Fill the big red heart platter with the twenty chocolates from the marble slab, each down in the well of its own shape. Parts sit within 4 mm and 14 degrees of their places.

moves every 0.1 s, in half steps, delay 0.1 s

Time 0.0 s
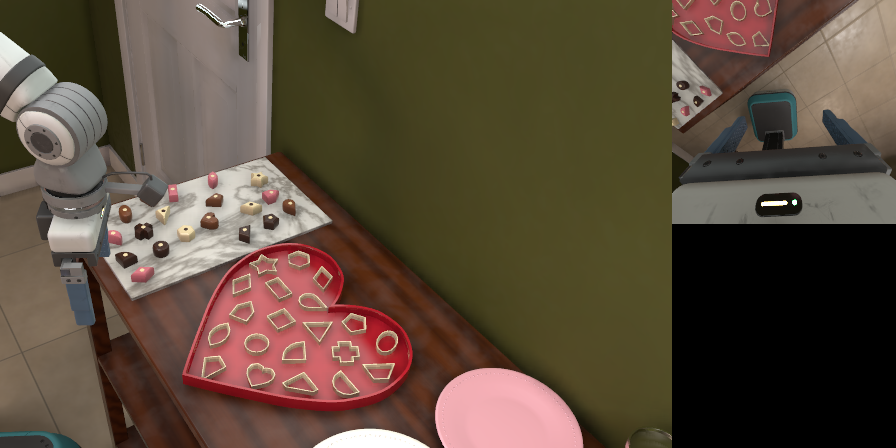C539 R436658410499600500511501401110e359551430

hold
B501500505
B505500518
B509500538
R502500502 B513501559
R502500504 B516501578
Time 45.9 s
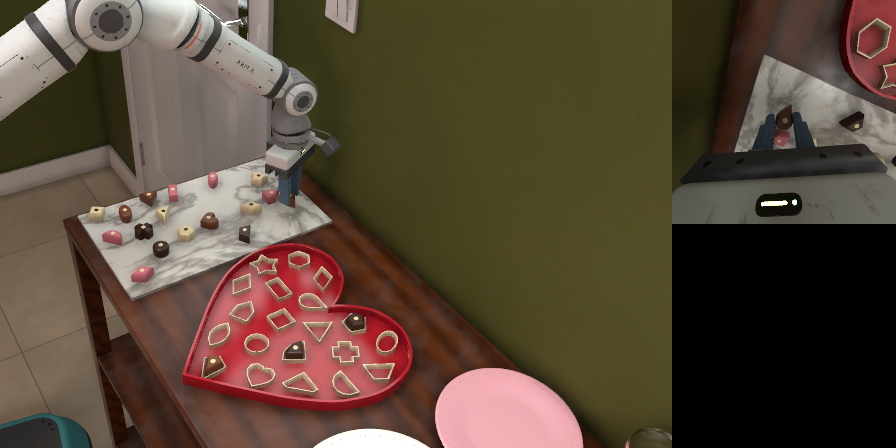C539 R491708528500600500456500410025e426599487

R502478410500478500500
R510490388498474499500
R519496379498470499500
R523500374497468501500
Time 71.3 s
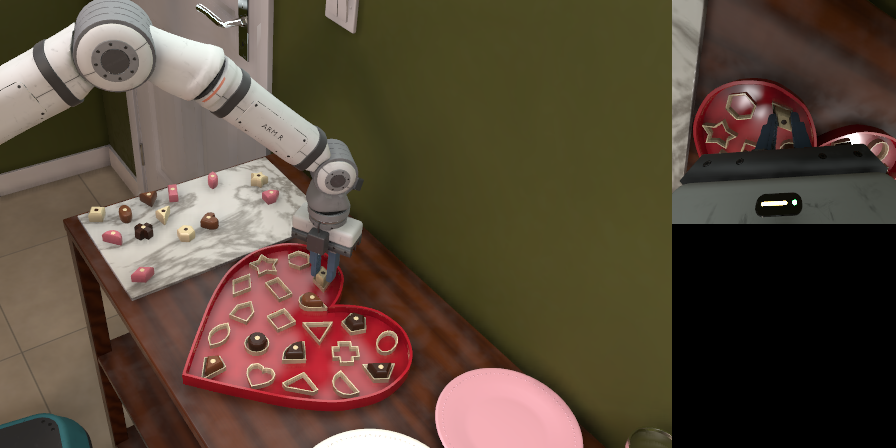C539 R510714481500600500591500458021e437600462

hold
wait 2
R500482500500500500510
R499464502
R490454511500504500500
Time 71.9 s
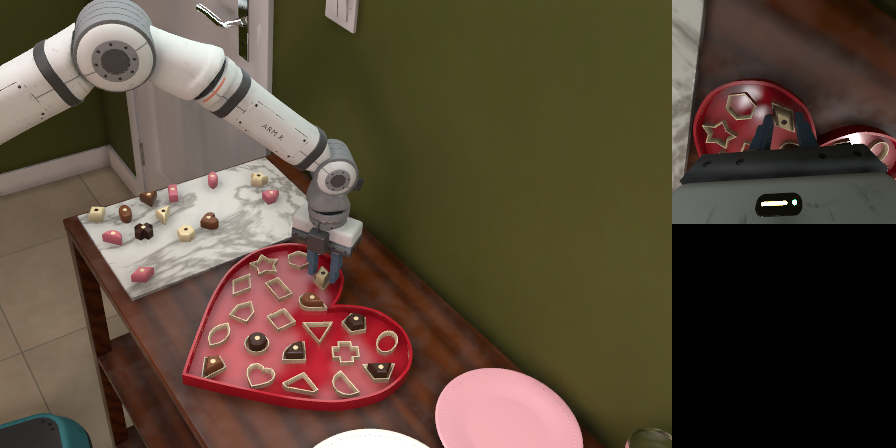C539 R510713481500600500591500458035e437600462

R480458524500508500500
R462468549500514500500
R448478569500518500500
R439490589500524500500
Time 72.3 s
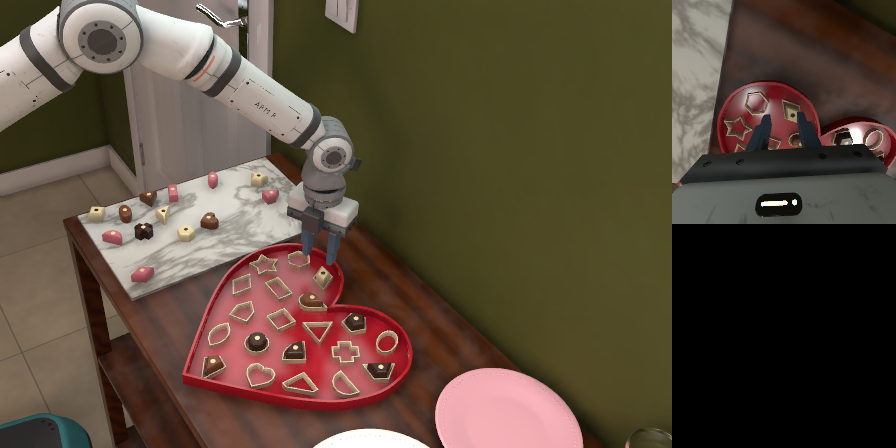C539 R506705485500600500588500453036e432594464

R440496600500528500500
R442498607500528500500
R443500610500528500500
R448500613502528501500
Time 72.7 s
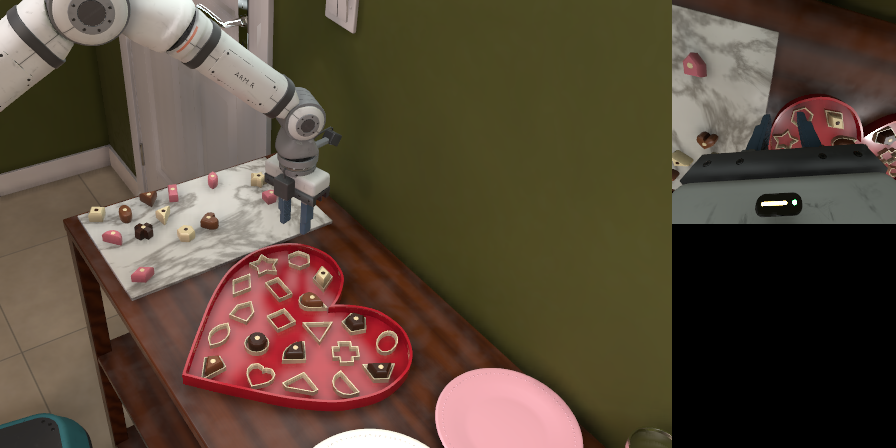C539 R494704504500600499579500438036e426590474

R454502613502528501500
R462510606502526501500
R468522593500524500500
R479524570500516500500
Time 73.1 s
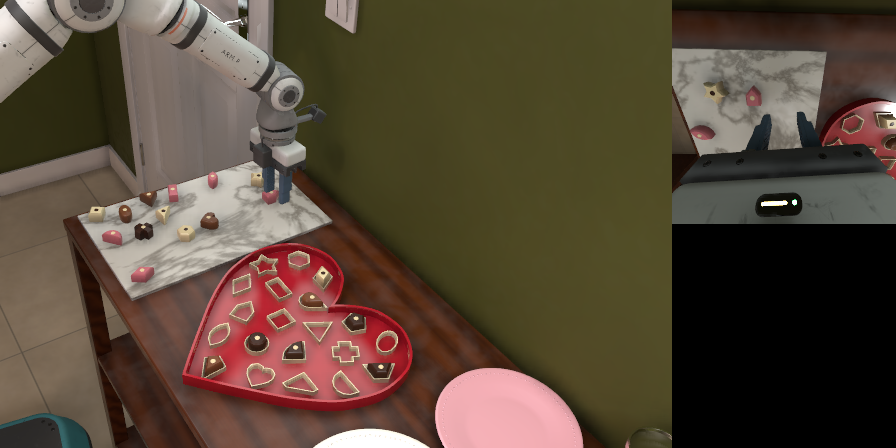C539 R485704527500600499565500424036e421592485

R486522544502510501500
R493512519
R497504505503502499500
hold
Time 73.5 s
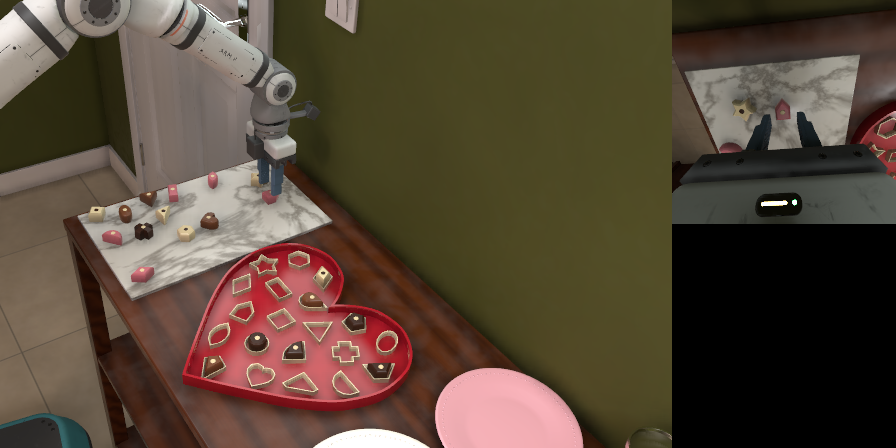C539 R482709537500600500559500419036e421596491

R500498500
hold
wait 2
R500512500500502500500
R500524500
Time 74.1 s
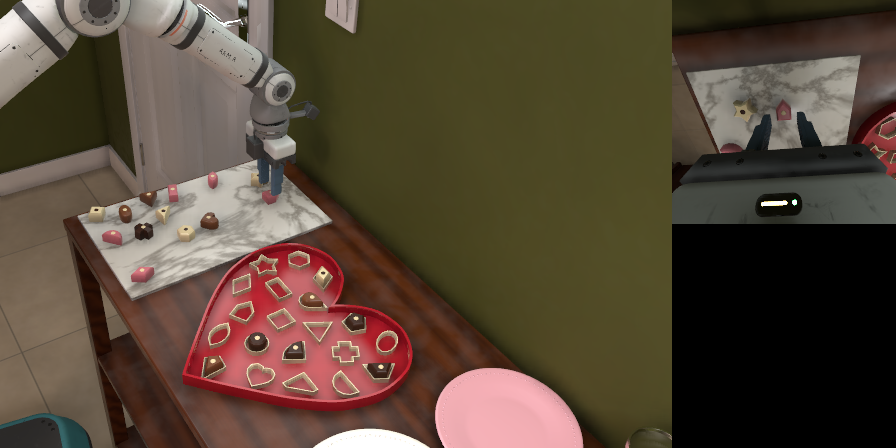C539 R482709537500600500558500419036e420596491

R500528500
R500522500
R500514500500502500500
hold
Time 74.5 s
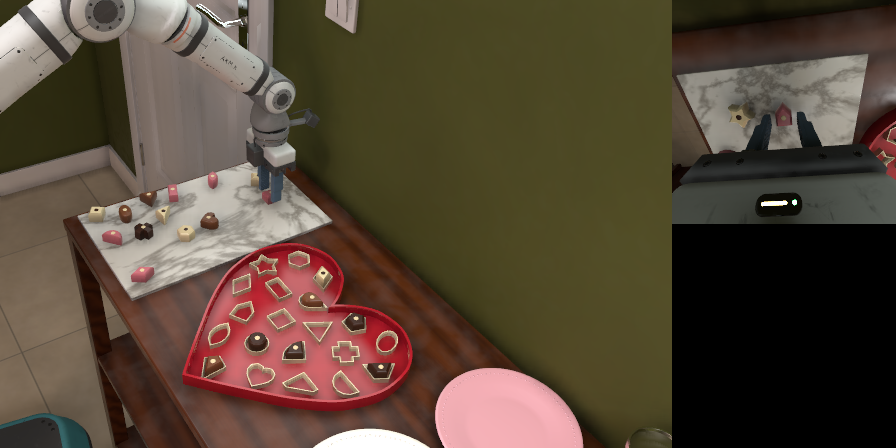C539 R482713537500600500558500418036e422599492

hold
hold
hold
R500498500500500500485
hold
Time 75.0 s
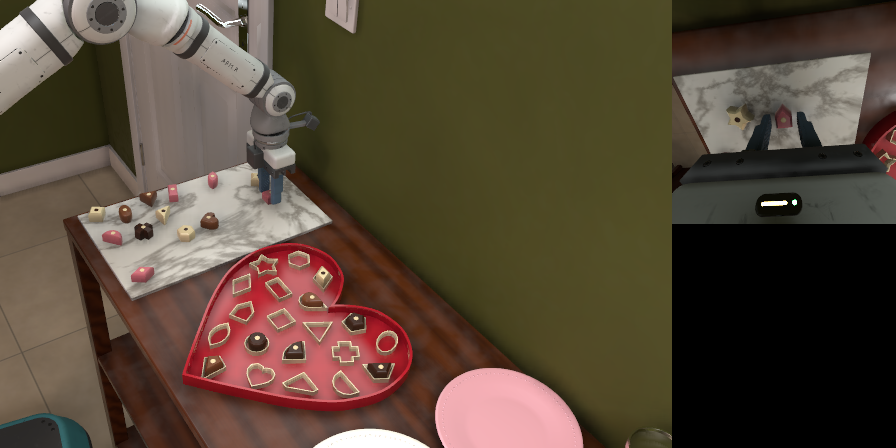C539 R482714537500600500557500418036e422599492

hold
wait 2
R498500499
hold
hold
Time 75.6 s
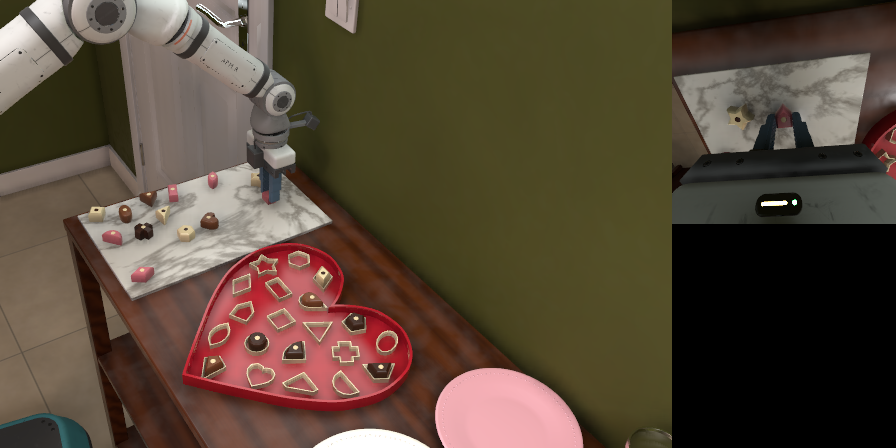C539 R482714537500600500557500418023e422599492

hold
R500482500
R501466498500498500500
R500454485500496500500
R496458465500494500500
